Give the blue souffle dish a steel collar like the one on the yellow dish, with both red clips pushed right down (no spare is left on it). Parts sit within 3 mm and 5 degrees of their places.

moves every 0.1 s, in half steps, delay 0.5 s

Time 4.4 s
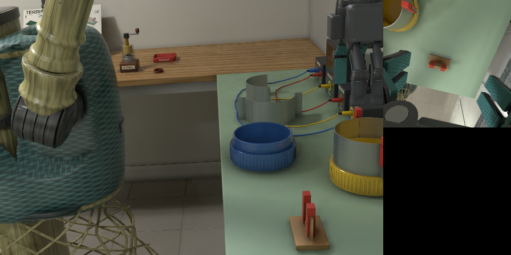C520 R568560442500600500496500400112e464472494

hold
R499502516
R495510538
R493516568500498500500
R490522596500496500500
R488528613500496500500
R486530617500496500500
R486530619500496500500
R486530619500496500500
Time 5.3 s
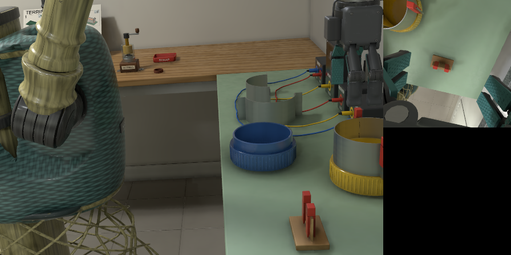C520 R568562450500600500496500400112e463470498

R486530619
R488530619502496500500e491498566
R488530619502496500500
R486532619502496500500
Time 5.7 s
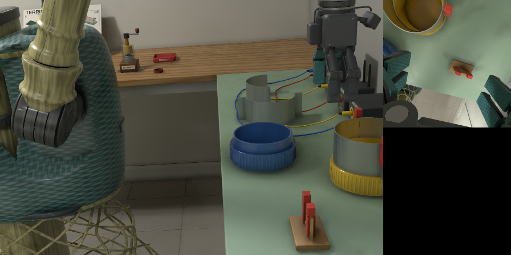C520 R565570479500600500499500400112e459467512

R486532617502496500500
R488530617502496500500
R488530619
R486532619500496500500e497504532
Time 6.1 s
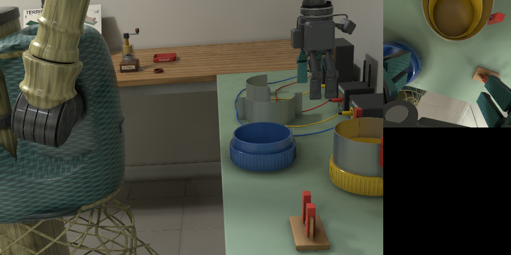C520 R562577505500600499502499400112e457466528

R486532617e502500498
R488530617502496500500e509500482
R488530617e517504481
R488530619502496500500e522508491
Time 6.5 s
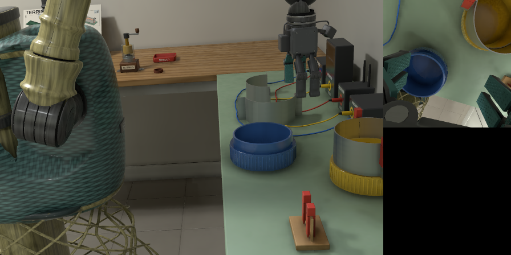C520 R560583528500600500504500400112e456467542

R488532619502496500500e528510497
R490532616504496500500e536514497
R490536610504496500500e542518498
R490544602e548524502
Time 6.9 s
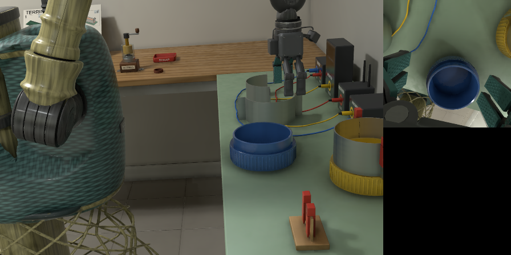C520 R558591554500600499507499400112e457468542

R493544582e546524504
R496538556e540520496
R497524530e528514491
Re512506492
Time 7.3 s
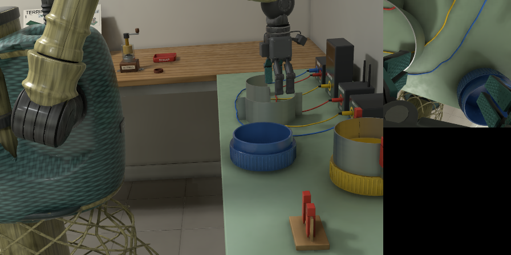C520 R555598580500600499510499401112e464471543

hold
R500498500
R500500500500498500460
R502514498500502500460
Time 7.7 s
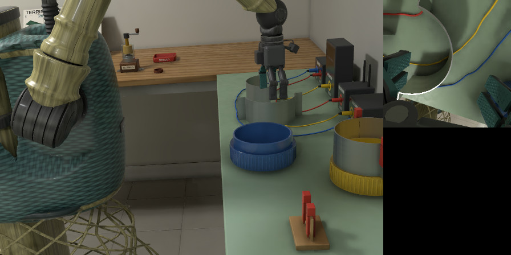C520 R554607593500600500510500401112e472476544

R506538494500506500460
R508552494500506500460
R506552496500504500469
R502536496
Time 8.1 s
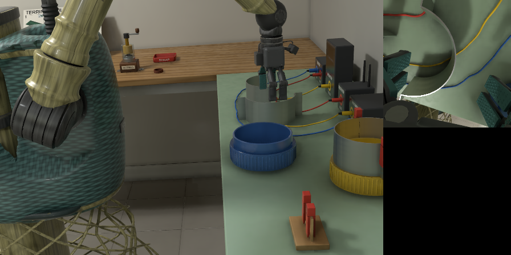C520 R554607593500600500511500401098e473476543

hold
hold
R500498502500500500460
R500500502
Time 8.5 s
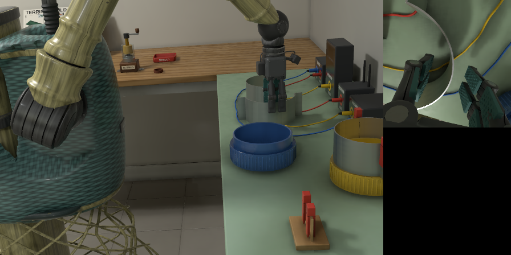C520 R555616592500600500507500400039e478479546

hold
hold
hold
hold
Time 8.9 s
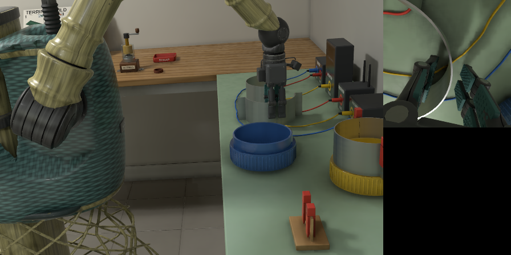C520 R555618592500600500507500400028e478480546

R500476500
R500450498500498500500
R500422488500492500500
R503408476500482500500
R506416456500466500500
R510438440500452500500
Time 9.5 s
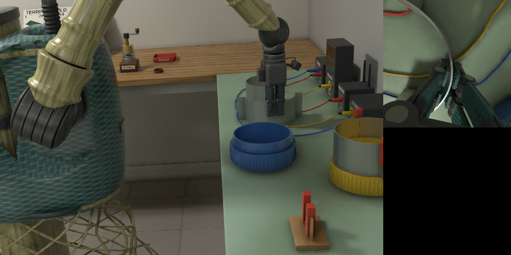C520 R555618592500600500507500400005e478479546

R511460432500444502500
R511474428500442502500
R509480428500442500500e514510391
R509480428500442500500
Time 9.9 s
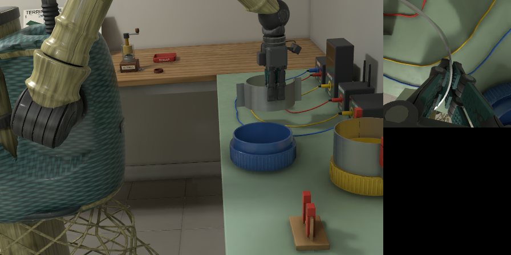C520 R556601588500600500518500402005e471473535

R509480428500442500500
R511480430500442500500
R511480430500442500500
R509486428500442502500
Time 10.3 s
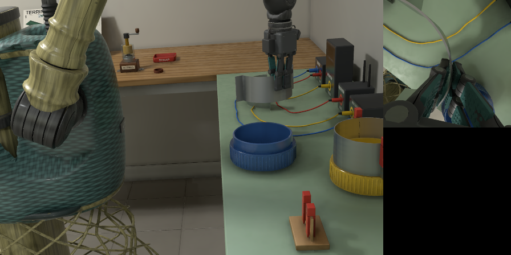C520 R558592573500600500557500418005e472473512

R511504424500450502500
R511526422500462500500
R508536440500478500500
R505532464500490500500
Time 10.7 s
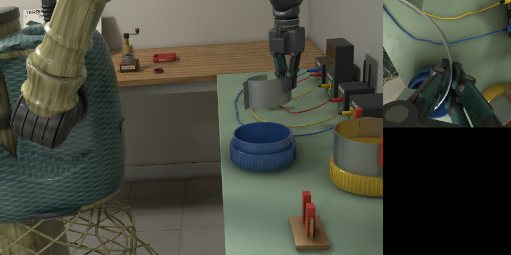C520 R560588556500600500588500452005e473478490

R501516486
R500504498498500500500
hold
hold
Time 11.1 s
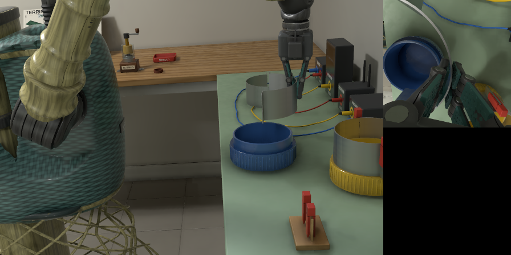C520 R562592538500600501599500485005e474484473

R499508486e503508482
R497518472500500502500e503514474
R493528476
R488534492
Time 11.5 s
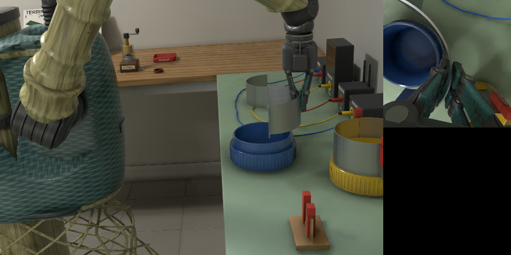C520 R563594536500600500599500487005e475485472

R484530505500500502500
R484522505
R484518501
R484514501
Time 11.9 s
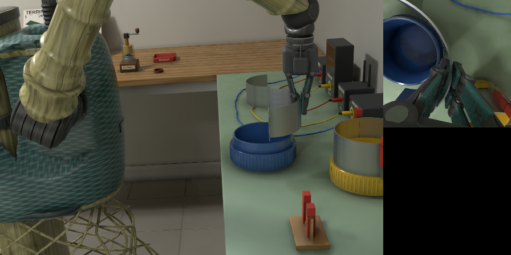C520 R562599532499600500599501487005e475487469

R488510502
R490506502
hold
hold
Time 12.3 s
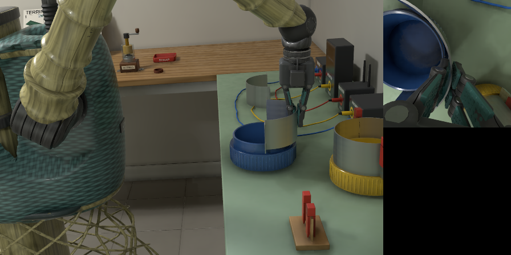C520 R559604532499600500599501487005e476488469

hold
hold
R500498500500500500500
hold
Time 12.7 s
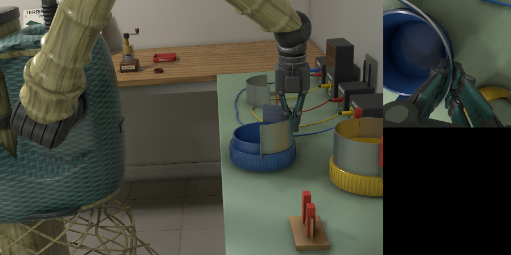C520 R557606533499600500599501487005e476487469

hold
hold
R500500502500500500512
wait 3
R498490500500500500516
R498468500
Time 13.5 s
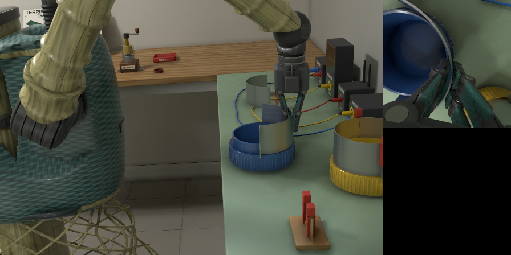C520 R557606533499600500599501486009e476487469

R496442504500500500540
R497418514500500500540
R495420538500500500540
R491458580498498500540e504480548
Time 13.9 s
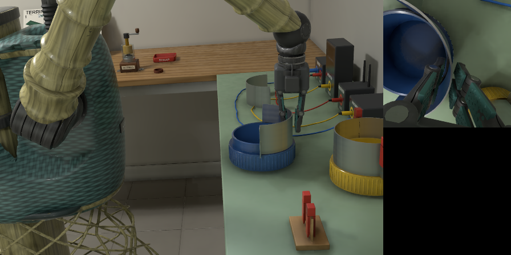C520 R557606533499600500599501486021e475487469

R488496615498498500526e527484573
R489512627e533488587
R485514627e531492589
R485516625502498500500
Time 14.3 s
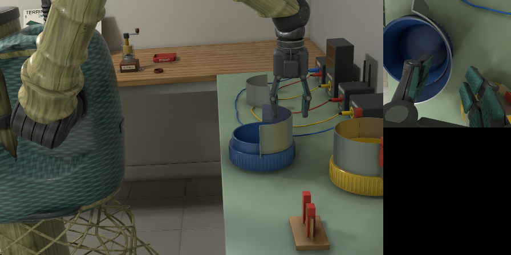C520 R556590537499600501599501486086e469482470

R485518627
R485518627
R485516627502498498500
R485516625
